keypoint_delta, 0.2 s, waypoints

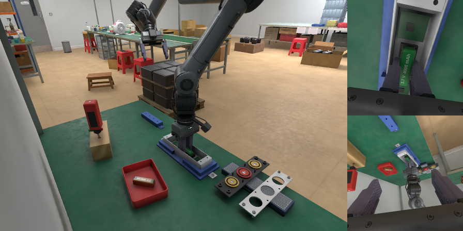R -87 203 971, 20 76 -62, 95 0 31, 94. L 36 484 631, 0 100 0, -79 0 -62, 21. Base. Camera 515, -1 47 88, 100 2 0

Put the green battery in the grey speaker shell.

R500500500 L500500500488499491512499510 B500500500
